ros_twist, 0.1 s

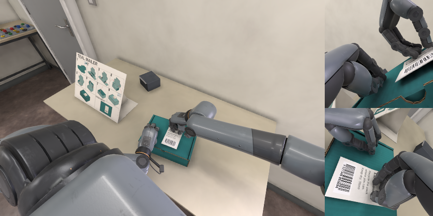R 429 242 903, 1 -7 -100, 0 100 -7, 11, tips 17 34 123, 25 63 125, 6 60 125, -14 60 121. L 364 324 893, 66 37 -66, -58 -32 -75, 0, tips 16 -49 120, 24 -54 126, 6 -52 125, -13 -51 121. Base. Head 42 49. Camera 106 50 1498, 49 44 -75, 67 -74 0

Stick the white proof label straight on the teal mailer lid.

right_twist: {linear: {x: -0.054, y: -0.024, z: 0.002}, angular: {x: 0.00, y: 0.00, z: 0.00}}
right_gripper: {position: 0.014}
right_thumb: {thumb_x: 0.000, thumb_y: 0.000, thumb_z: 0.000}
right_index: {index_x: 0.000, index_y: 0.000, index_z: 0.000}
right_middle: {middle_x: 0.000, middle_y: -0.015, middle_z: -0.004}
right_ring: {ring_x: 0.000, ring_y: 0.000, ring_z: 0.000}
left_twist: {linear: {x: 0.000, y: 0.000, z: 0.000}, angular: {x: 0.00, y: 0.00, z: 0.00}}
left_gripper: {position: 0.000}
left_thumb: {thumb_x: 0.000, thumb_y: -0.011, thumb_z: -0.014}
left_index: {index_x: 0.000, index_y: 0.009, index_z: -0.007}
left_middle: {middle_x: 0.000, middle_y: 0.000, middle_z: 0.000}
left_ring: {ring_x: 0.000, ring_y: 0.000, ring_z: 0.000}
cmd_vel: {linear: {x: 0.000, y: 0.000}, angular: {z: 0.00}}
head: {pan: 0.00, tilt: 0.00}
